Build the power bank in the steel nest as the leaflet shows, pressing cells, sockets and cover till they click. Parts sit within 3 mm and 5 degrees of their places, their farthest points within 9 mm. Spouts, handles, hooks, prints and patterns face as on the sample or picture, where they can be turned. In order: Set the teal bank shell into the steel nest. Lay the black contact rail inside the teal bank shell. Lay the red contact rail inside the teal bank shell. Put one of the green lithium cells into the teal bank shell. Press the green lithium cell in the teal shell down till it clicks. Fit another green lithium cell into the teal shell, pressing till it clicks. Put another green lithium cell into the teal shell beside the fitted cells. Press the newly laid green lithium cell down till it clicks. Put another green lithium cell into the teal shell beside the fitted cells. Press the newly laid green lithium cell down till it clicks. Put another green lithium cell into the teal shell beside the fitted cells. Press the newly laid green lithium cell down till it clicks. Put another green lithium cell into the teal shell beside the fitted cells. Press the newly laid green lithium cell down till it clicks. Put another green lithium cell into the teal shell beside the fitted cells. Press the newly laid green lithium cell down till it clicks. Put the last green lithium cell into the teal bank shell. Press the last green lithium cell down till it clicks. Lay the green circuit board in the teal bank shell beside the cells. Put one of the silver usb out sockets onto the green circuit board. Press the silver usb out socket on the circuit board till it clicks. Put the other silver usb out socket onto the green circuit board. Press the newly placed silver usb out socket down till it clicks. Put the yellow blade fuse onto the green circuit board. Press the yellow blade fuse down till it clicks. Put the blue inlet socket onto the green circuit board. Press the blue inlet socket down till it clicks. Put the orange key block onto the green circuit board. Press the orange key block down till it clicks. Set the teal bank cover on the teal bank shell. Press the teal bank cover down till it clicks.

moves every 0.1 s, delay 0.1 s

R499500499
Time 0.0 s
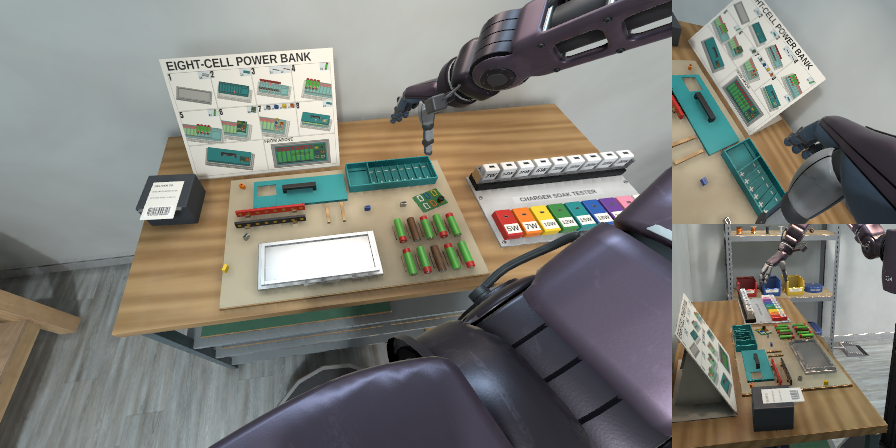C557 R534587353500600500453500589080t513490603i518589604m503590605r489590602l476588586e579503291

B495499500
B483498501
B470497501
B465496501
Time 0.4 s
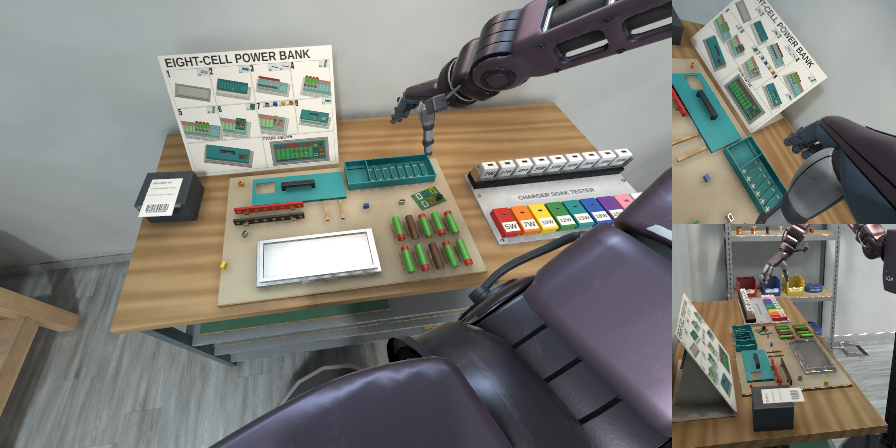C557 R535587352500600499454501589080t513490603i518589604m503590605r489590602l476588586e580503290

B472497501
hold
hold
hold
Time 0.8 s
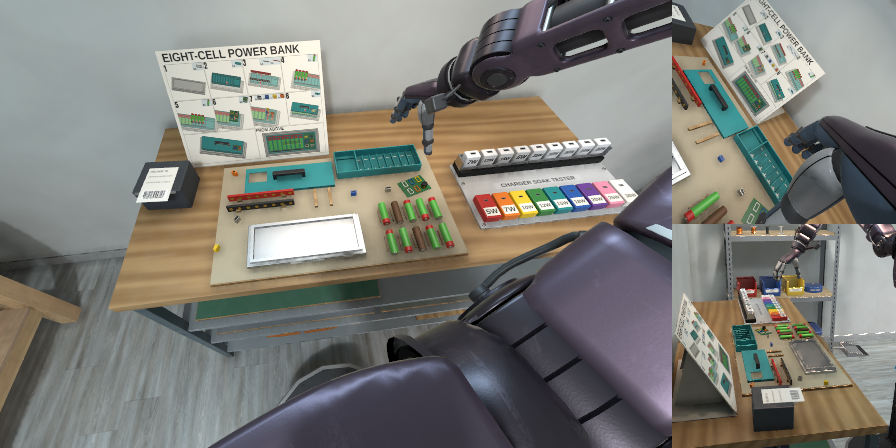C557 R534586353499600501453499588080t513490603i518589604m503590605r489590602l476588586e578503293

hold
hold
hold
hold
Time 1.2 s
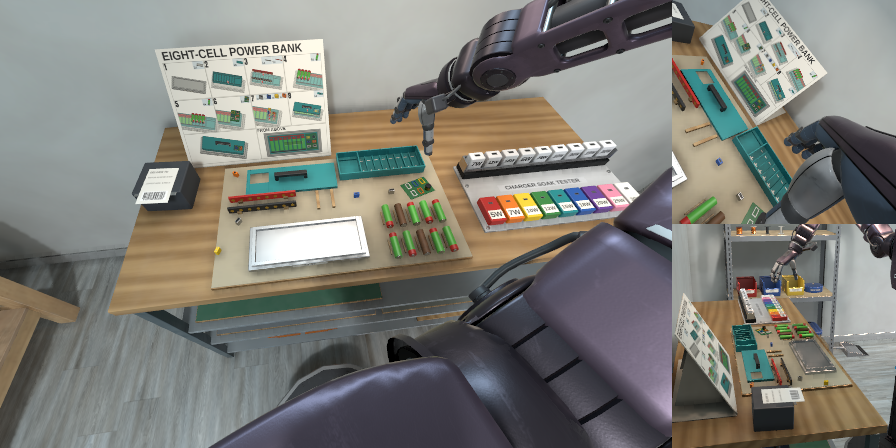C557 R534587353500600500453500589080t513490603i518589604m503590605r489590602l476588586e579503291

hold
hold
Rt500499500i500502500
Rt500493497i500508496m500505498r500502499
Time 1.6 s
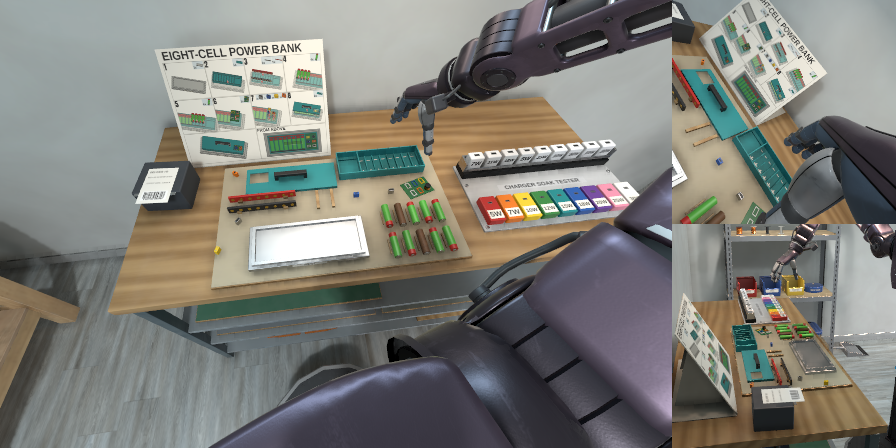C557 R534587353500600500453500589080t513490603i518589604m503590605r489590602l476588586e580503291

Rt499487493i500515491m500512493r500508496l500504497
Rt500483488i500518487m500516489r500515490l499508494
Rt499486489i500515489m500515489r500516489l498514487
Rt499491492i500511490m500511492l498515486
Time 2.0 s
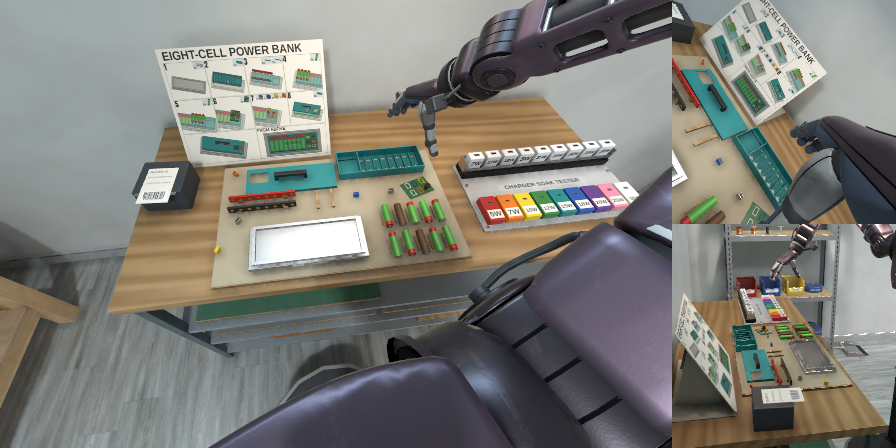C557 R534587353500600500453500589080t512475595i518604596m503603597r489601596l476592583e579503291

Rt501496496i500504495r500508494
Rm500502498
Rl499503497
Re508508500
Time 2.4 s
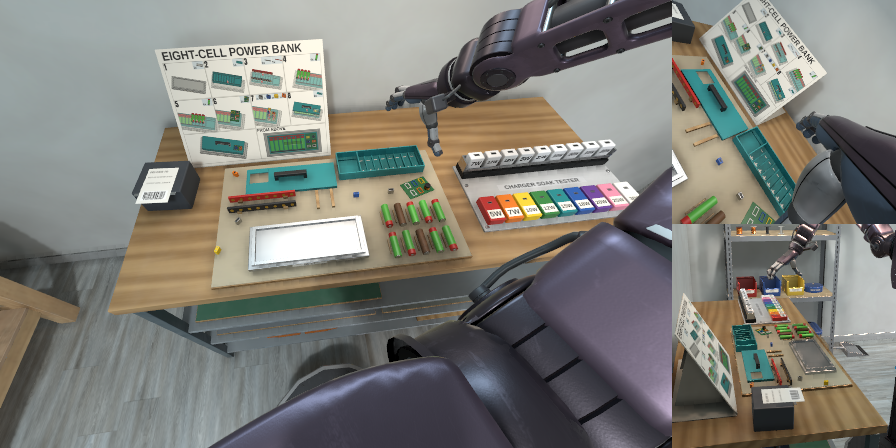C557 R534587353500600500453500589080t513469589i518610589m503611591r489611588l474605571e579503291

Re520519499
Re527529498
Re528535499
Re526537499
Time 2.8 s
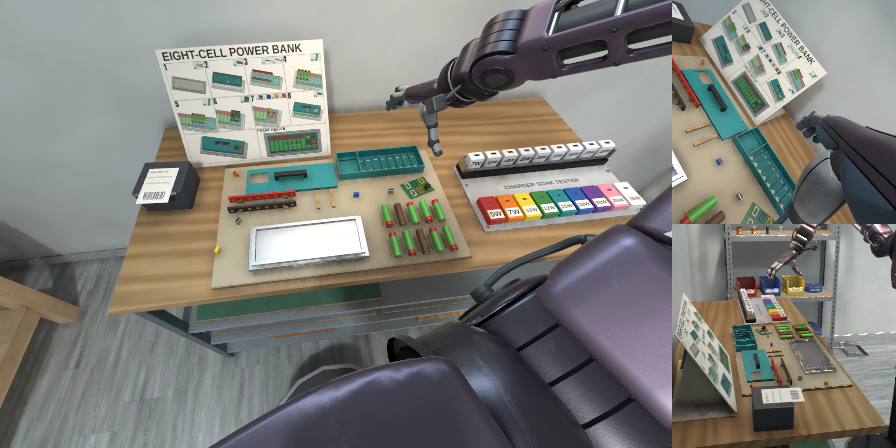C557 R534587353500600500453500589080t513469589i518610589m503610591r489611588l474605571e586509291

R499501500500500501500t500504504i500496504m500495504r500494504l502495505e522535500
R502505503501500503500e517529498
R504510507503500506500i500496504m500495504r500494504l502495505
R506518512505500510500t500503503i500496504m500495504r500496504
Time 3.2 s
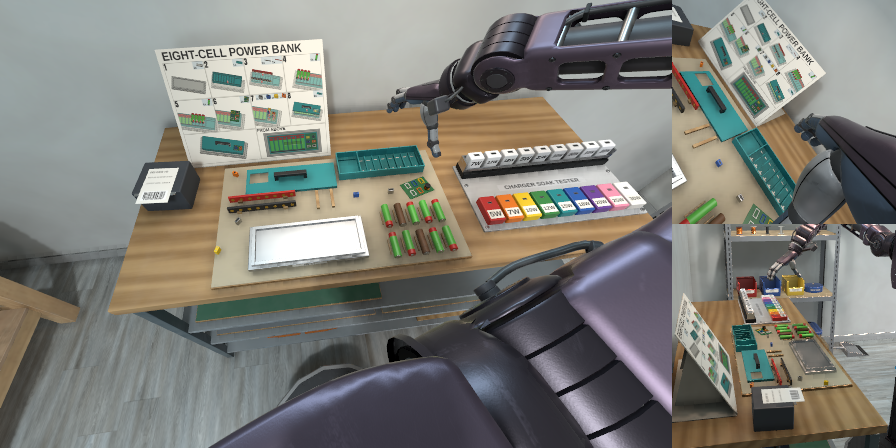C557 R535588353497600501454498589080t513472592i518606593m503606594r489606591l476599577e594522290

R506526519506501511500i500496503r500497503l500501499
R505537529505503510500t499502501i500496503
R502543537504506506500t499503502
R500545541501508502500i500497502m500498501e496600517
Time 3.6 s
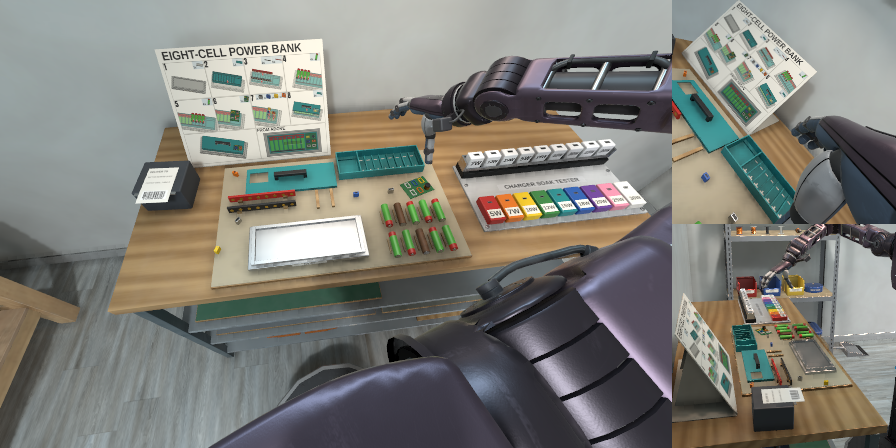C557 R537599363483598508457486589080t513475595i518602596m503602598r489603595l477597578e598535292

R497542540498509498500t500499499i500499500m500499500e481605517
R491542542495510496500t500502501i500498501e463592523
R488544545494512494500t500501500i500501499m500501500
R487543544494512493500
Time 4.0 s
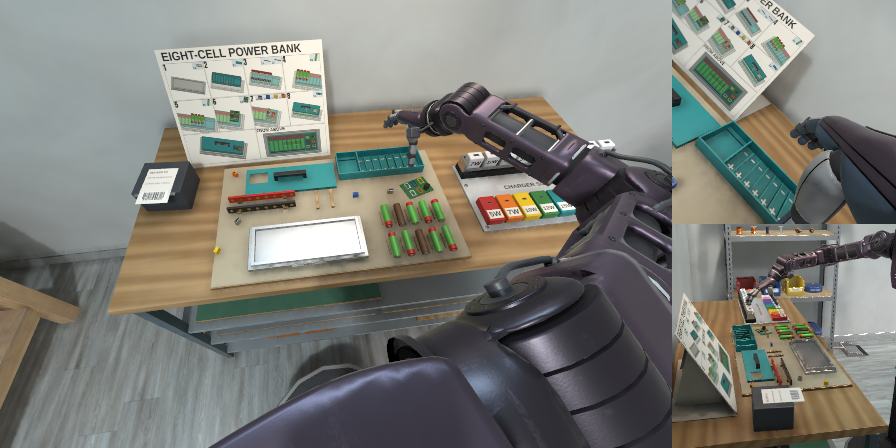C557 R535617379486599506468490594080t512477596i518600597m503601598r489603595l477598578e592573299

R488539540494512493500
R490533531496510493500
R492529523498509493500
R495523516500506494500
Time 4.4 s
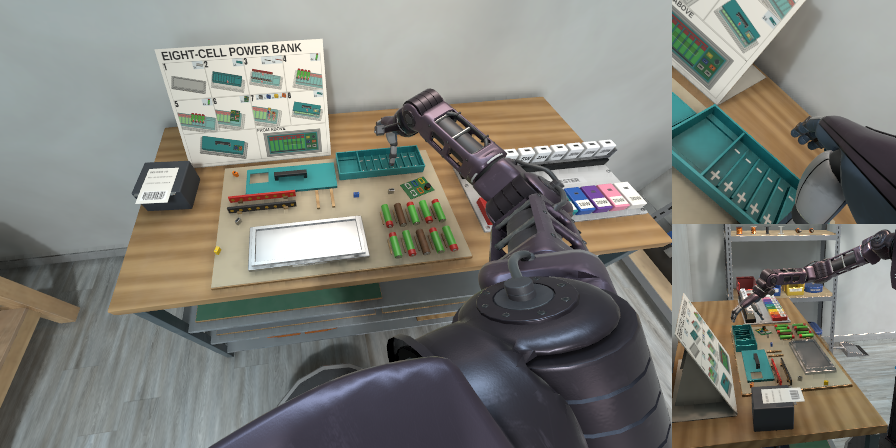C557 R531632393495600499481500598080t512478596i518601596m503602598r489603595l476598578e571588310

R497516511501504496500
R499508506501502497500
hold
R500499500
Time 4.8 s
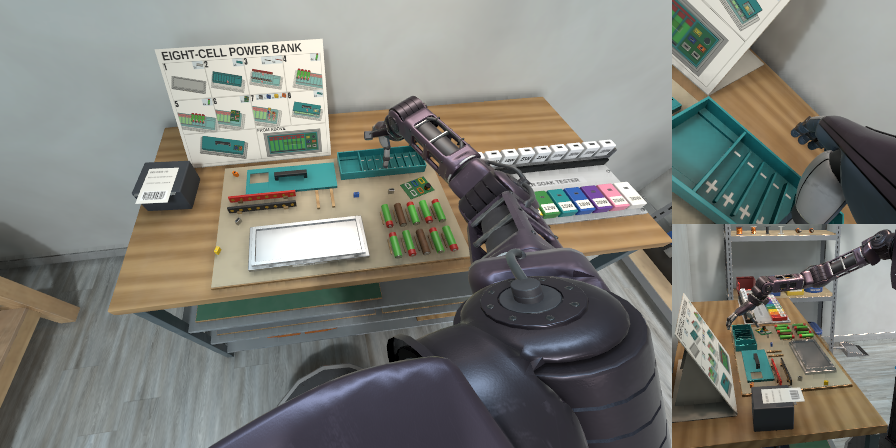C557 R530638398500600499486501599080t512478596i518601596m503602598r489603595l476598578e562590314

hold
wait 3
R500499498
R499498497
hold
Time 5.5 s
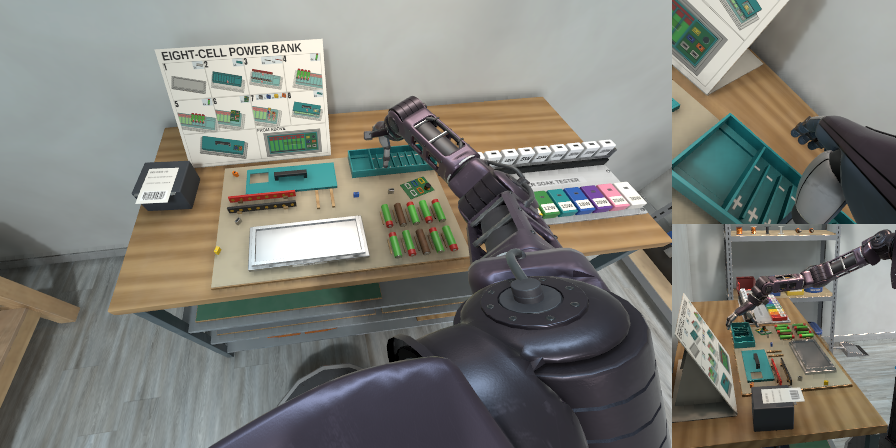C557 R531638398500600500486500599080t512478596i518601596m503602598r489603595l476598578e562590314

hold
R500499499
hold
R501499500
R506499500
R511499502
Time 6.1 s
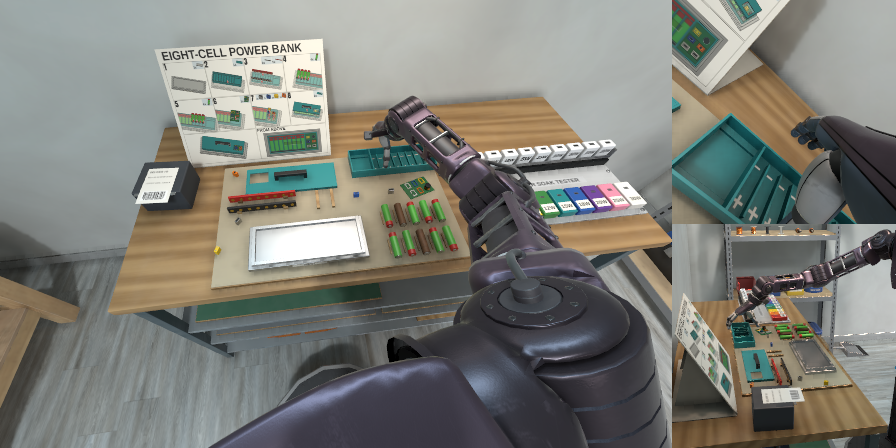C557 R531638398500600500486500599080t512478596i518601596m503602598r489603595l476598578e563590314

R518500503
R520500504
R517499503500501500500
R511499502
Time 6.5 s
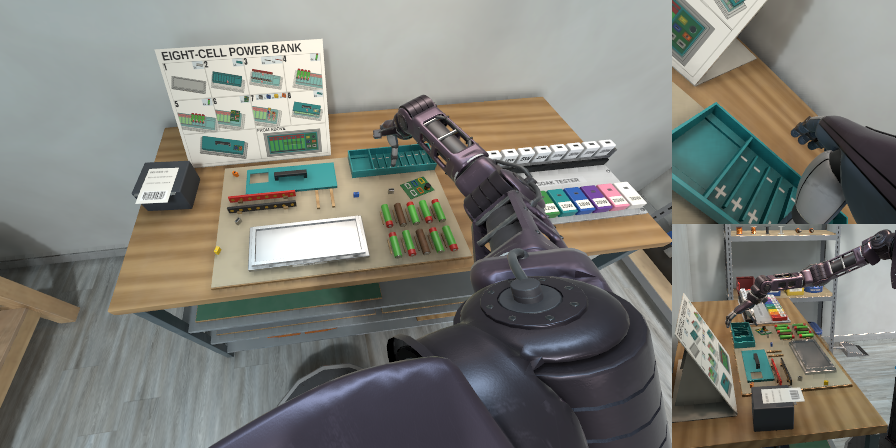C557 R537638399500600500486500599080t512478596i518601596m503602598r489603595l476598578e564589314

R505499500
R502499499
hold
hold
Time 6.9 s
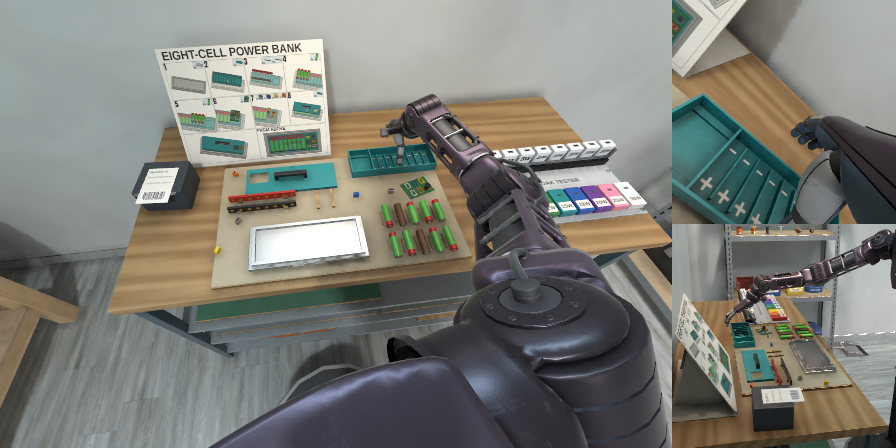C557 R540638400500600500487500599080t512478596i518601596m503602598r489603595l476598578e565589313

R500505499
R500511499
R499515499
R499516499
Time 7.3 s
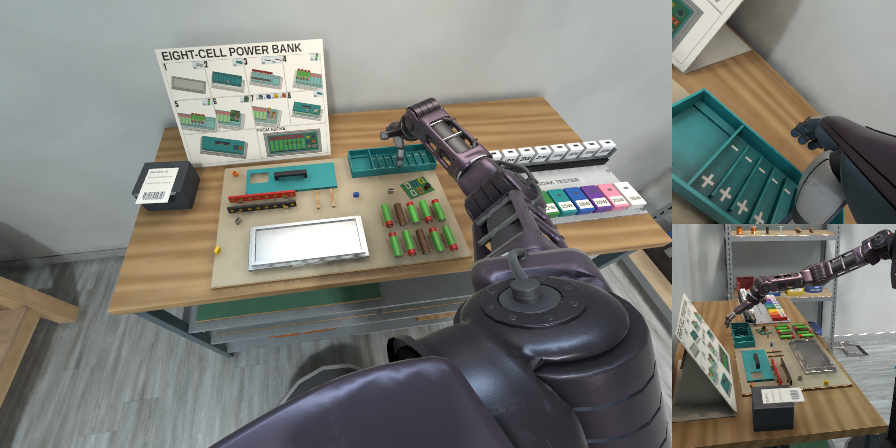C557 R540641400500600500487500599080t512478596i518601596m503602598r489603595l476598578e564589313

R499515498501500500500
R500512498
hold
R500502499
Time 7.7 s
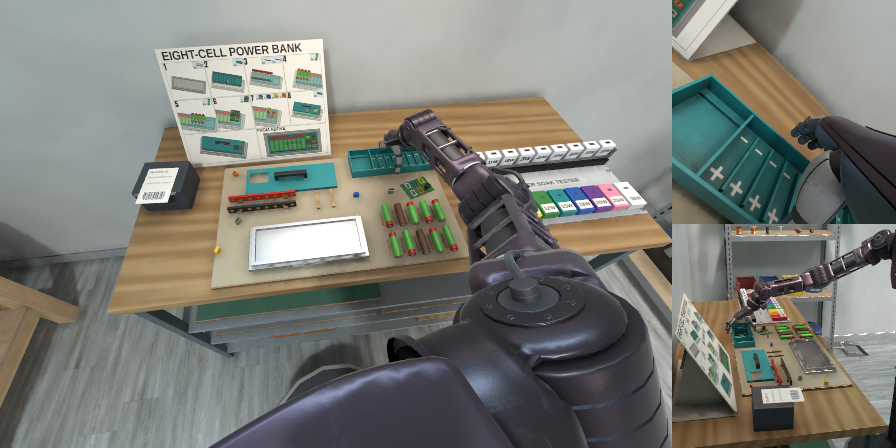C557 R540647400500600500487500599080t512478596i518601596m503602598r489603595l476598578e562591313

hold
R499499499
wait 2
Rt500502502i500497503m500494504r500494504l500495504
Rt500505503
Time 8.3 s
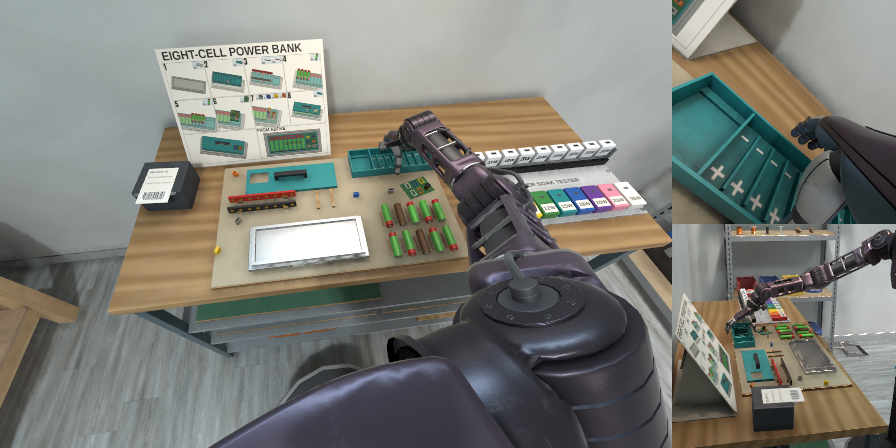C557 R540647400500600500487500599080t512478596i518601597m503601599r489601596l477597579e562592313

Ri500495503m500494503r500494504l500495504
Ri500493504m500494503r500494503l500492505
Rt500502501i500493504m500494503r500494503
Rt500501501r500494503
